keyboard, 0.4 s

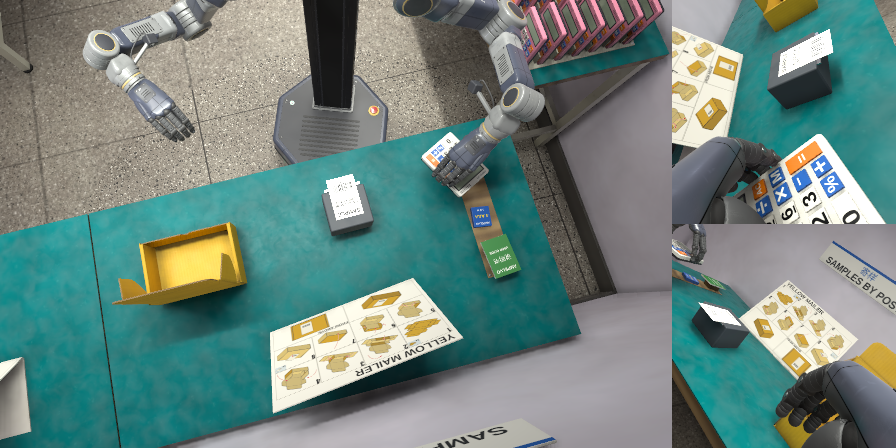R -397 990 456, 31 90 -29, 65 -43 -63, 45, tips 15 17 125, 21 77 125, 4 77 125, -12 78 122, -27 80 110. L 306 1035 374, 1 100 2, 76 -2 65, 96, tips 16 11 123, 21 -108 123, 4 -107 125, -13 -106 121, -28 -101 104. Base. Camera 1937, 0 98 19, 100 0 0

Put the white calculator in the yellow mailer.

L> a74 r2 s25 i1 q16 l1 x7 thumb -1 2 0 index 0 1 0
